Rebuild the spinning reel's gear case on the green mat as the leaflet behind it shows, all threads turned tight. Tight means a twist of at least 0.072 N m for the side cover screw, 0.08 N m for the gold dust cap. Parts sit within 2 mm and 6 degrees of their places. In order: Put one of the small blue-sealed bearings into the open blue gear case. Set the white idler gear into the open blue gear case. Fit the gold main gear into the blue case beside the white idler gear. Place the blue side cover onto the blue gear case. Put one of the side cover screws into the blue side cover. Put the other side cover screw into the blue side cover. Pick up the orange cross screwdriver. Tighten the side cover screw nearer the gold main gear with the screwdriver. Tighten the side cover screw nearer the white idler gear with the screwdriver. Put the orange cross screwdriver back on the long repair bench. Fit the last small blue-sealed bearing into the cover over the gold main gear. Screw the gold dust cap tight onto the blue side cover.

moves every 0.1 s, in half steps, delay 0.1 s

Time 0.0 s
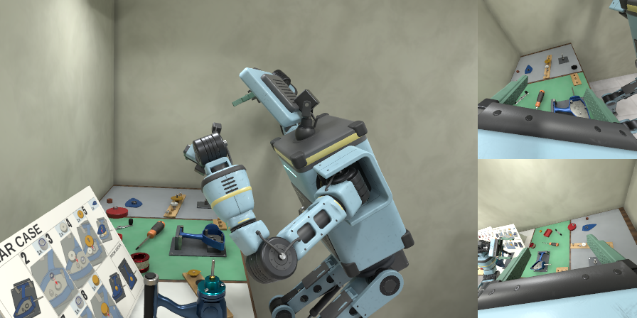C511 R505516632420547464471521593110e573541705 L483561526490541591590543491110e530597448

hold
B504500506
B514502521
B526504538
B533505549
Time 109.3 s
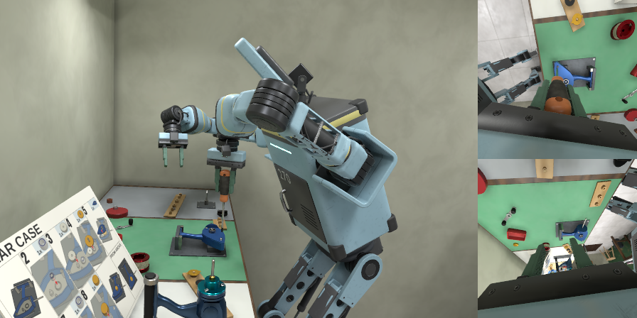C511 R449578592515583447596501528048e493549677 L499581524500600499403500525032e522508453

L498520502
L500514502
L500508500500508500500
L500506500502548500500
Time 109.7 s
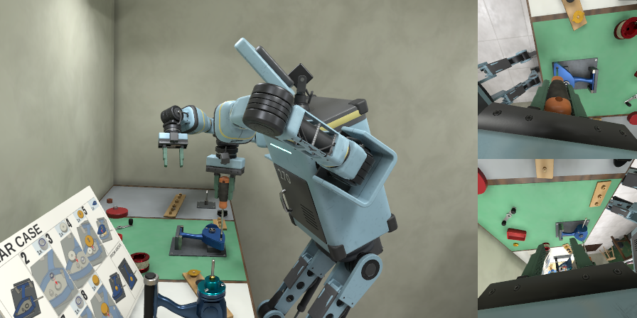C511 R449579592515583447596501528048e493549677 L499585524500600499403500525032e521510454

L500506500502590500500e494522491
L500506500502610500500
L500506500502614500500
L500506500502614500500
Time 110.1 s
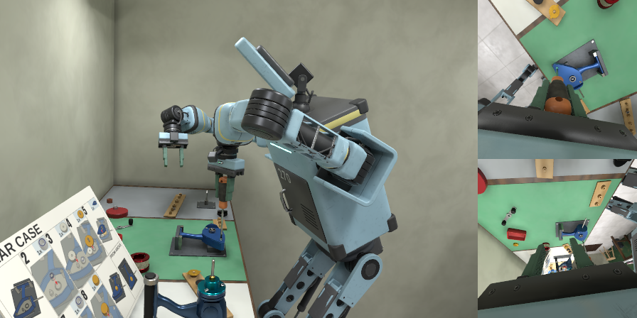C511 R449578592515583447596501528048e493549677 L499585524499600499431500573032e520514452

L500506500502614500500e496524491
L500504500502616500500
L500504502502614500500
L500506502502612500500
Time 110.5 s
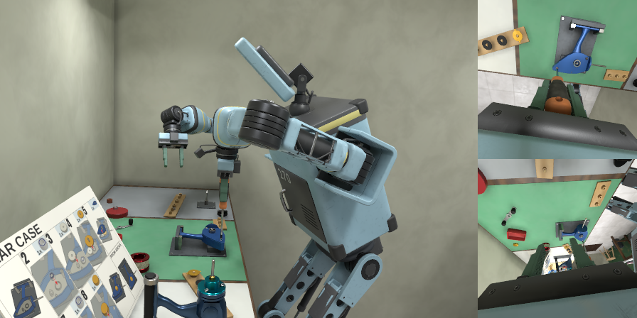C511 R449579592515583447596500528048e493549677 L499585524499600500512500599032e519519450

L500506502502614500500e495522497
L500506500502614500500
L500506500502614500500
L500506500502614500500
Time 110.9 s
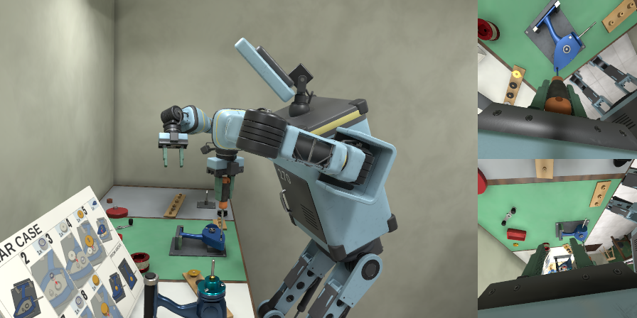C511 R449579592515583447596500528048e493549677 L499585525500600501583500556032e518524449

L500506502502612500500e496520499
L500506502502612500500
L500506500502614500500
L500506500502614500500
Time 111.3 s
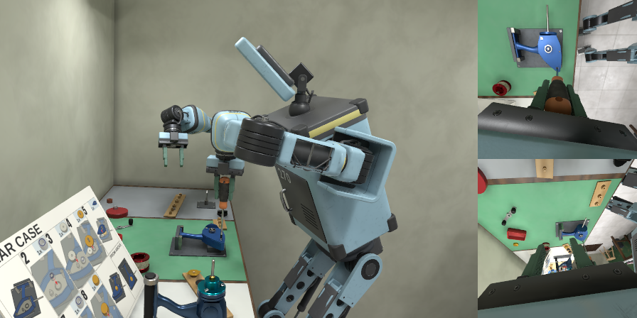C511 R449578592515583447596501528048e493548677 L499585525501600501597500474032e517528449

L500506500502614500500e496518501
L500506500502614500500
L500506500502612500500
L500506500502614500500
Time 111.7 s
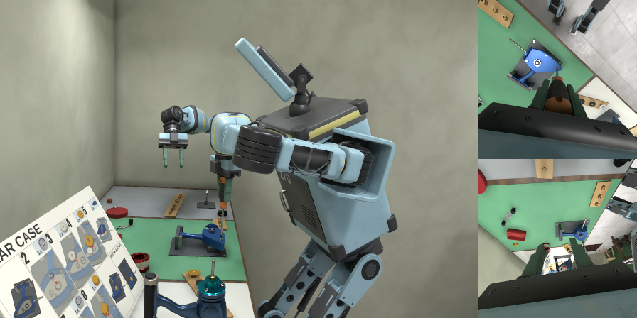C511 R449579592515583447596500528048e493549677 L499585524501600500543500410032e516532449

L500506500502614500500e498514500
L500506500502614500500
L500506500502608500500
L500506500502568500500
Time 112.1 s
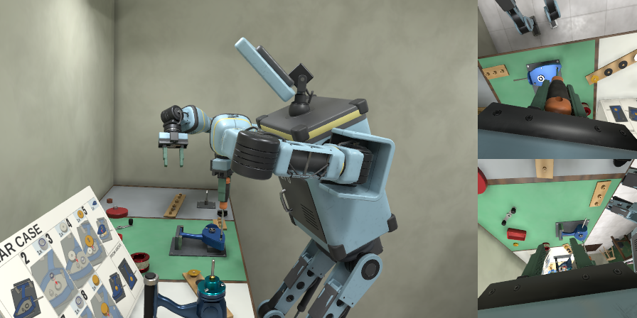C511 R449578592515583447596501528048e493549677 L499585524501600499460500409032e515536449

hold
hold
hold
L500500502
L500496502500492500500
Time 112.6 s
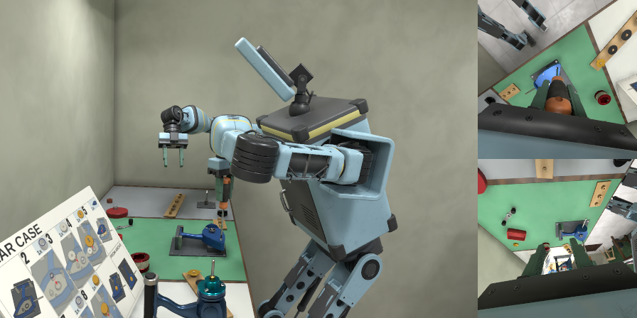C511 R449579592515583447596501528048e493549677 L499585524501600499434500424032e515537449

L500494502500452500500e502484500
L500496500502408500500
L500498500500388500500
L500500500500384498500
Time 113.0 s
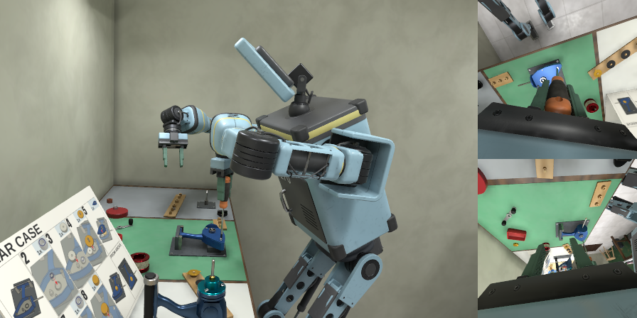C511 R449579592515583447596501528048e493549677 L499585524501600500466500406032e515535449

L498500500500384500500e504478501
L498500500500384500500
L500498502500386500500
L500500500500384500500
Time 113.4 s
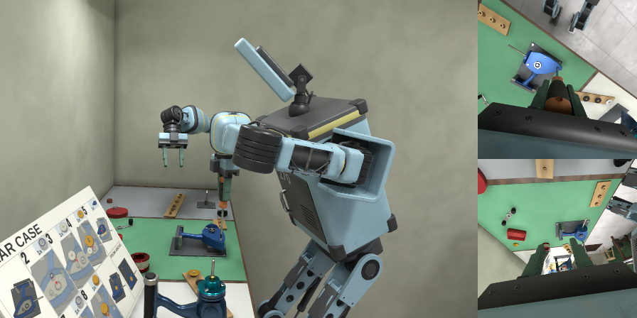C511 R449579592515583447596501528048e493549677 L499585524501600501551500414032e516531449

L500500500500384500500e506480499
L500500500500384500500
L500500500498384500500
L500500500498384498500e503476504
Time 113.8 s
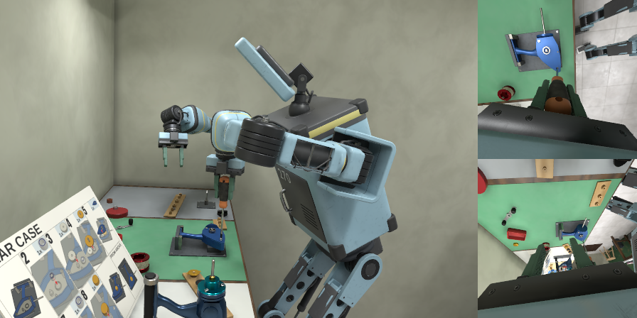C511 R449578592515583447596501528048e493549677 L499585525500600502599500485032e517528449

L498498500500384500500
L498498500500384500500
L500500498500386500500e507476503
L500500498498384500500
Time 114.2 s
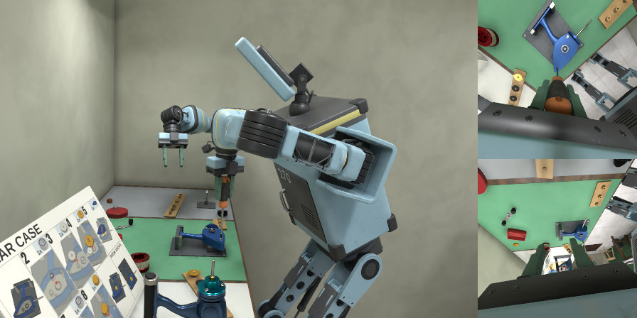C511 R449579592515583447596501528048e493549677 L498585525500600501574499567032e518523449

L502500500498384500500
L500500500500386500500e506474509
L500500500500384500500
L500502500500384500500
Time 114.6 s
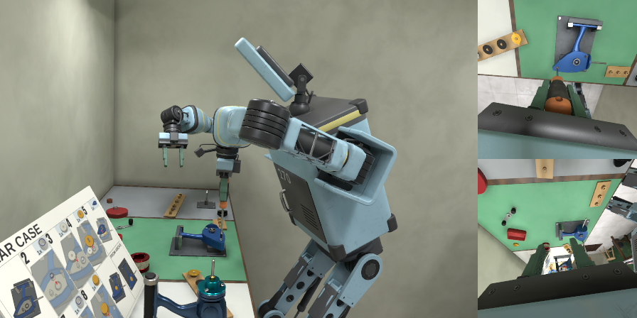C511 R449579592515583447596501528048e493549677 L498585524499600500496499600032e519517451

L500504500500384500500e506472511
L500504500500400500500
L500504500500480500500
L500502500500562500500
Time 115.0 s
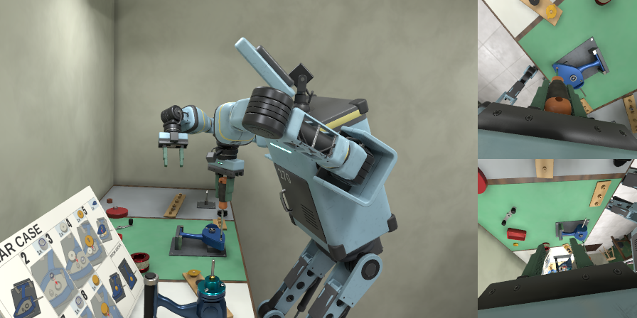C511 R449578592515583447596501528048e493549677 L499586524499600499423500563032e521512453

L500502500502600500500
L500502500502608500500e496522491
L500502502502608500500
L500502502500610500500
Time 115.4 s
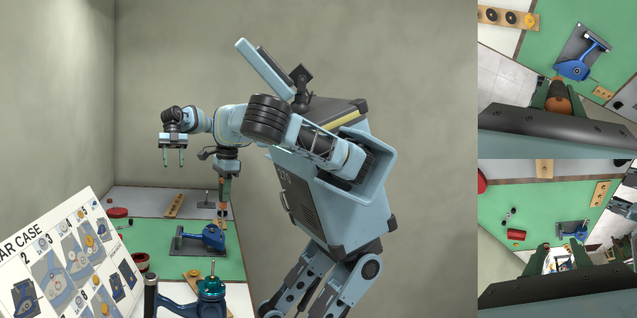C511 R449579592515583447596500528048e493549677 L499586524499600500474500596032e520516451

L500502500502610500500
L500502500502610500500
L500502500502608500500e497522492
L500502500502608500500
